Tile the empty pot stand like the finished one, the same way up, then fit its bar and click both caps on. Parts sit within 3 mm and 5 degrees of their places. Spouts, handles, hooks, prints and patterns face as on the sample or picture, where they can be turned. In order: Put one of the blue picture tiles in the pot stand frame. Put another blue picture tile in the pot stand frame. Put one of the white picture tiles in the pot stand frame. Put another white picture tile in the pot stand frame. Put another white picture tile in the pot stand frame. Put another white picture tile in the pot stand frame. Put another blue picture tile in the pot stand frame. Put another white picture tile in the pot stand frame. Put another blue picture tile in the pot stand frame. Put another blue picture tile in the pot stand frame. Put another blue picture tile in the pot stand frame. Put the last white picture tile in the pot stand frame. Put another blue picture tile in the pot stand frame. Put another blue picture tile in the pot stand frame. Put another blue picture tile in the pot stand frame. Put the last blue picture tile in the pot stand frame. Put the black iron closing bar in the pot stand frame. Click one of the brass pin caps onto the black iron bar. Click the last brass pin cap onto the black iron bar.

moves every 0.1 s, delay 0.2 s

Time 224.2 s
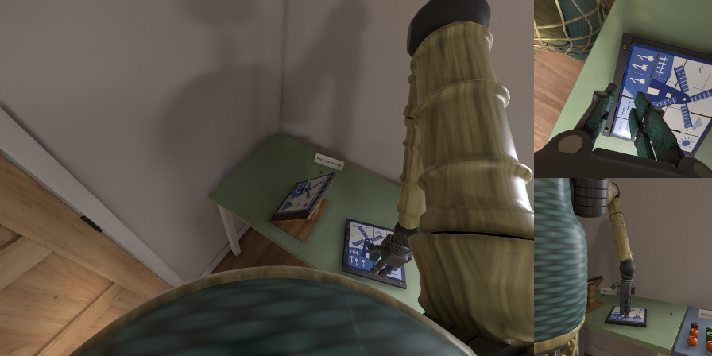C550 R601702321496600494539507592032e584534366

R501495558501519500500
R501498559501520500500
R500498560501520500500
R499498561501520499500
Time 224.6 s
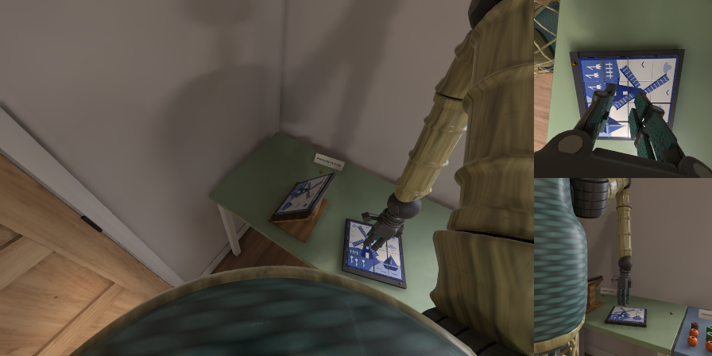C550 R602700345496600496563506577032e600523356

R499499560501520499500
R499499560501520500500
R499499560501520500500
R497499559501520499500
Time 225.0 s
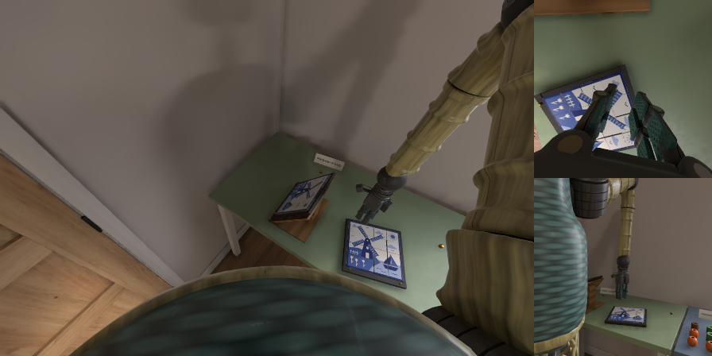C550 R603700371496600497583505555032e608524353

R492499559501520499500
R487499559501521499500
R484499557501521499500
R480499555501520499500
